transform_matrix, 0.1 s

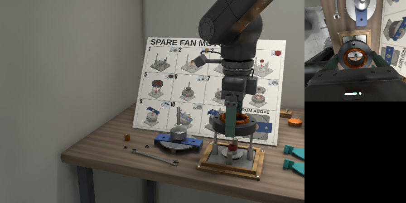R 305 256 100, 0 0 -100, 100 1 0, 99. Base. Camera -423 157 383, 88 37 -30, 38 -92 -2
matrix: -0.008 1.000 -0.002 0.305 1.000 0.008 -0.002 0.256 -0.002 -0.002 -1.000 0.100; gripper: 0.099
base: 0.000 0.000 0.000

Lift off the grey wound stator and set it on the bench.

matrix: -0.008 1.000 -0.001 0.304 1.000 0.008 0.000 0.259 0.000 -0.001 -1.000 0.134; gripper: 0.090
